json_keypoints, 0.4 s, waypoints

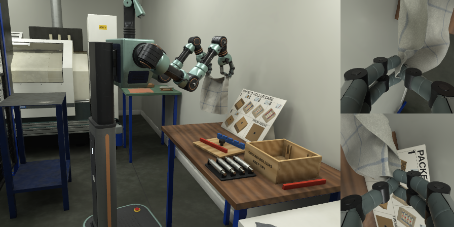R 688 -111 365, 51 11 -85, 83 -30 46, 0, tips 0 -7 145, 12 3 147, -12 1 146. L 688 111 365, 50 -9 -86, -86 -2 -50, 0, tips 0 7 146, 12 -3 148, -12 0 146. Base. Camera -467 -1413 525, 47 85 -24, 88 -48 3
{"right": {"points": [626.7, -123.6, 467.3, 679.6, -107.9, 360.3, 696.2, -114.0, 369.5], "thumb": [0.0, -7.3, 145.0], "index": [11.5, 2.7, 146.9], "middle": [-11.5, 1.2, 145.7]}, "left": {"points": [627.5, 121.2, 468.2, 679.2, 110.4, 359.9, 696.4, 110.8, 370.0], "thumb": [0.0, 7.1, 145.8], "index": [11.5, -3.5, 147.6], "middle": [-11.5, -0.5, 146.4]}, "base": [0.0, 0.0, 0.000]}

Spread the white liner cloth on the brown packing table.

{"right": {"points": [626.8, -123.4, 467.6, 679.9, -107.7, 360.6, 696.6, -113.7, 369.9], "thumb": [0.0, 5.4, 138.7], "index": [11.5, -8.6, 141.3], "middle": [-11.5, -6.9, 141.7]}, "left": {"points": [627.1, 120.9, 467.6, 679.1, 110.2, 359.5, 696.3, 110.6, 369.6], "thumb": [0.0, -7.5, 138.4], "index": [11.5, 8.4, 142.2], "middle": [-11.5, 8.7, 142.2]}, "base": [0.1, 0.1, 0.000]}
